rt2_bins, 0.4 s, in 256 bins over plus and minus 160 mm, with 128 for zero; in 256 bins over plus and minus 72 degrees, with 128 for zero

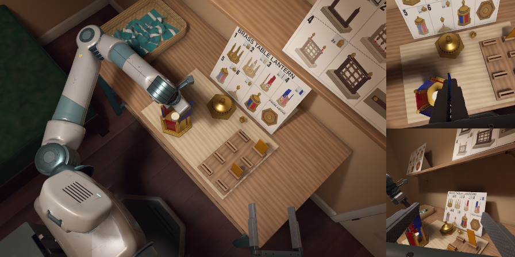R 470 -319 1198, 66 74 -7, 68 -64 -36, 128. L 553 160 1058, 38 -3 -92, -7 -100 0, 3. Base. Camera 212 -248 2166, 25 27 -93, 75 -67 0

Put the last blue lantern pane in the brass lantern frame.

0 128 128 128 128 128 128 0 123 134 122 128 128 131 255 128 128 128
